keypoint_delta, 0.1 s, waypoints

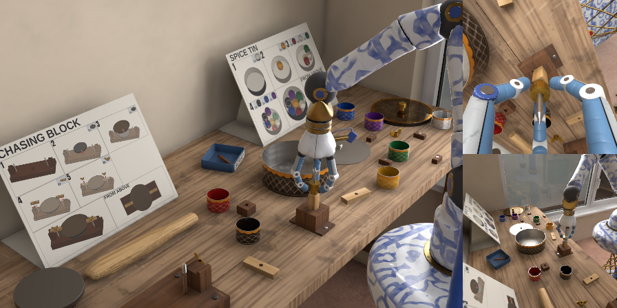R 190 823 1357, -1 100 0, -21 0 -98, 32, tips 0 -24 147, 21 12 146, -21 12 147. Base. Camera 941, -1 48 88, 100 1 0

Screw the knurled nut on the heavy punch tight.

R499500500469501496532501502t500501500i499499500m500500500 B500500500
